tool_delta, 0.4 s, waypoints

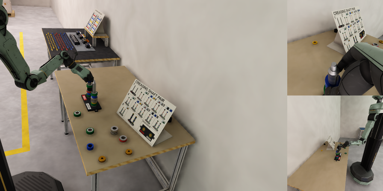R -328 771 1457, 27 86 44, 85 0 -53, 20, tips 20 28 149, 20 81 150, 8 54 76, -13 52 67. Base. Camera 947, 7 51 86, 99 -13 0

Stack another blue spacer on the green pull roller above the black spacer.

R486500522500500500484t501516496i503484496m500500500r500500500 B500500500
